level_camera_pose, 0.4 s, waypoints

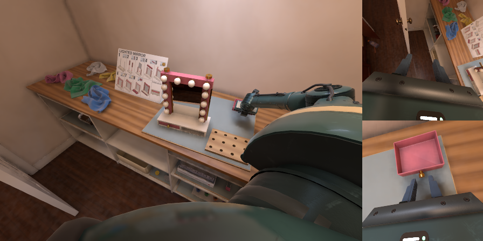R 372 557 650, 25 79 56, 91 0 -41, 30. L -470 118 115, -46 71 54, 76 0 65, 54. Base. Head -35 44. Camera 604, 0 70 72, 100 0 0
R593639412525579556591500459030 L383530279454571554576500565054 B500500500 E500500

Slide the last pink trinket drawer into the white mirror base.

R594644416526579556591499459000
